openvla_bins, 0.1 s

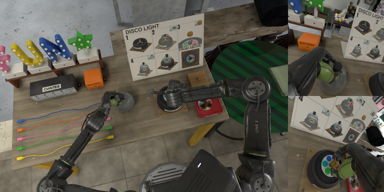R 136 -12 1082, 4 40 92, 20 -90 39, 28, tips 14 25 124, 24 68 126, 7 69 126, -10 39 64, -21 39 59. L -115 6 1088, 72 -11 69, 48 79 -38, 10, tips 16 -29 124, 15 -63 126, 6 -45 63, -10 -43 56, -22 -42 51. Base. Camera 1084, -4 -41 -91

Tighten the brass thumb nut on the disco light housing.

128 128 128 127 113 92 75 128 128 128 128 128 128 128 128 128 128 128 128 128 128 128 128 128 128 128 128 128 0 127 128 128 128 128 128 128 128 128 128 128 128 128 128 128 128 128 128
